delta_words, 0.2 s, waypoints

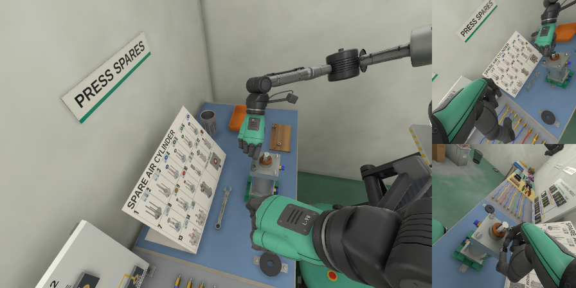R 81 546 439, 1 100 -1, -27 -1 -96, 4, tips 18 33 106, 18 60 107, 7 43 74, -10 40 66, -21 39 59. L 69 367 116, -1 100 0, 77 1 -64, 32, tips 16 -15 108, 16 -79 108, 6 -43 74, -10 -40 66, -21 -39 59. Base. Camera 729, -7 74 67, 100 10 0

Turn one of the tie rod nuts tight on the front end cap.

R left 1 near 1 ccw 7 open 1t500499500i500498500m500500500r500500500l500500500 L right 0t500500500i500500500m500500500r500500500l500500500 B500500500
